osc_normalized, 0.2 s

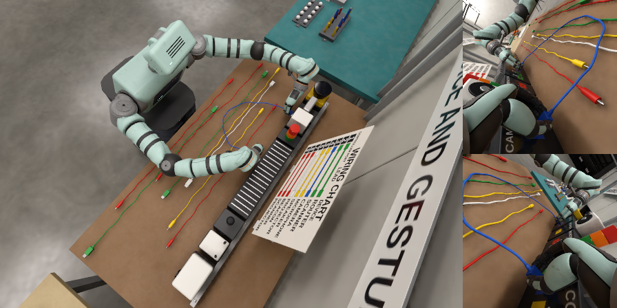R 685 -25 55, 11 4 -99, 2 100 4, 13, tips 13 26 104, 18 51 105, 4 52 106. L 682 268 55, 19 -2 -98, -1 100 -2, 13, tips 13 -28 104, 17 -53 105, 3 -54 105. Base. Camera 777 -427 1025, -17 33 -93, 81 58 6

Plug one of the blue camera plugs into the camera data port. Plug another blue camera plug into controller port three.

[0.028, -0.010, 0.001, 0.000, 0.000, 0.000, 0.99, 0.015, 0.094, -0.061, -0.007, -0.071, -0.042, 0.000, -0.037, -0.022, 0.026, 0.010, 0.001, 0.000, 0.000, 0.000, 0.99, 0.018, -0.093, -0.062, 0.002, 0.064, -0.033, -0.001, 0.041, -0.021, 0.000, 0.000, 0.000]
